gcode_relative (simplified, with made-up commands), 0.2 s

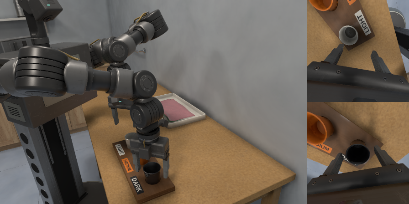R 591 -94 58, 0 0 -100, 99 13 0, 86. L 388 55 112, 0 0 -100, -99 -13 0, 76. Base. Camera 879 -542 526, -47 79 -40, 87 48 -6

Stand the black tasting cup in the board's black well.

T1 G91 G1 X0.4 Y-0.1 Z32.4 A0.0 B0.0 C0.0 S90.4
